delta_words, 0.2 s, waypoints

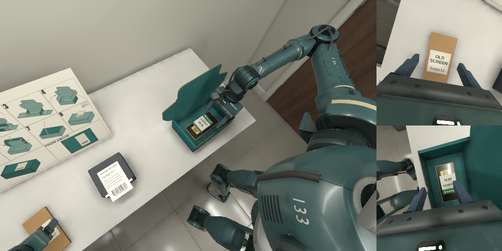R 178 625 313, -29 93 -24, -63 0 77, 66. L -381 700 -92, -28 92 26, 70 1 72, 95. Base. Camera 750, 12 91 40, 99 -13 0

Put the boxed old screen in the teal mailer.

R right 0 tipaway 0 L down 22 away 2 close 3 B500500500
